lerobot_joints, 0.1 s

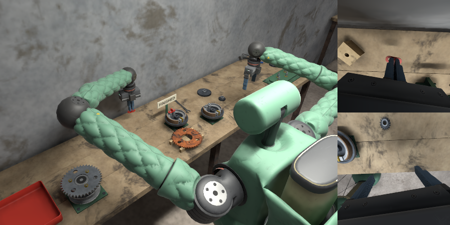R joints 115 88 -94 124 -78 106 -158, 529 -522 996, 0 0 -100, 27 -96 0, 110. L joints 114 29 -116 92 111 -76 49, 839 95 901, -1 0 -100, -11 -99 0, 4. Torso joints 487. Camera -269 660 1777, 64 -48 -59, -60 -80 0
{"right_j1.pos": 115.2, "right_j2.pos": 88.0, "right_j3.pos": -94.1, "right_j4.pos": 124.1, "right_j5.pos": -77.7, "right_j6.pos": 106.5, "right_j7.pos": -157.6, "right_grip.pos": 100, "left_j1.pos": 114.1, "left_j2.pos": 29.2, "left_j3.pos": -116.3, "left_j4.pos": 91.6, "left_j5.pos": 111.0, "left_j6.pos": -76.2, "left_j7.pos": 48.7, "left_grip.pos": 3, "t1.pos": 487.3}

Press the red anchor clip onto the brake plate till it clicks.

{"right_j1.pos": 115.2, "right_j2.pos": 88.0, "right_j3.pos": -94.1, "right_j4.pos": 124.1, "right_j5.pos": -77.7, "right_j6.pos": 106.4, "right_j7.pos": -157.6, "right_grip.pos": 100, "left_j1.pos": 114.2, "left_j2.pos": 29.2, "left_j3.pos": -116.2, "left_j4.pos": 91.5, "left_j5.pos": 111.0, "left_j6.pos": -76.5, "left_j7.pos": 48.6, "left_grip.pos": 0, "t1.pos": 487.5}
